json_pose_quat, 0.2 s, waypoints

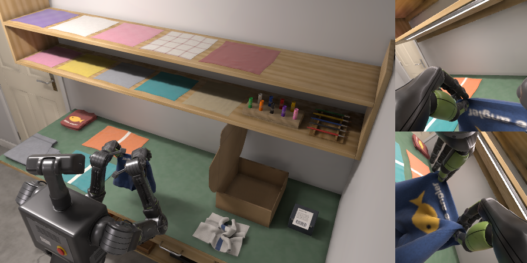R 478 -22 318, 54 -1 -84, 60 71 37, 1, tips 17 42 123, 21 58 126, 4 58 125, -13 52 122, -28 54 109. L 478 116 323, 55 -2 -84, -66 -62 -42, 0, tips 15 -39 123, 21 -53 126, 4 -53 126, -13 -47 122, -28 -49 109. Base. Camera -492 -834 1384, 72 38 -58, 47 -88 0
{"right": {"position": [0.478, -0.022, 0.318], "rotation": [0.263, 0.370, 0.885, 0.102], "gripper": 0.001, "thumb": [0.017, 0.042, 0.123], "index": [0.021, 0.058, 0.126], "middle": [0.004, 0.058, 0.125], "ring": [-0.013, 0.052, 0.122], "little": [-0.028, 0.054, 0.109]}, "left": {"position": [0.478, 0.116, 0.323], "rotation": [0.115, -0.862, 0.418, -0.262], "gripper": 0.000, "thumb": [0.015, -0.039, 0.123], "index": [0.021, -0.053, 0.126], "middle": [0.004, -0.053, 0.126], "ring": [-0.013, -0.047, 0.122], "little": [-0.028, -0.049, 0.109]}, "base": [0.000, 0.000, 0.000]}

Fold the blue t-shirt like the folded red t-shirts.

{"right": {"position": [0.479, -0.020, 0.318], "rotation": [0.263, 0.370, 0.885, 0.100], "gripper": 0.000, "thumb": [0.017, 0.054, 0.118], "index": [0.021, 0.049, 0.122], "middle": [0.005, 0.054, 0.123]}, "left": {"position": [0.479, 0.119, 0.322], "rotation": [0.114, -0.863, 0.418, -0.262], "thumb": [0.017, -0.054, 0.118], "index": [0.020, -0.044, 0.122], "middle": [0.005, -0.047, 0.123], "ring": [-0.013, -0.048, 0.122], "little": [-0.028, -0.050, 0.109]}, "base": [-0.001, -0.008, 0.013]}
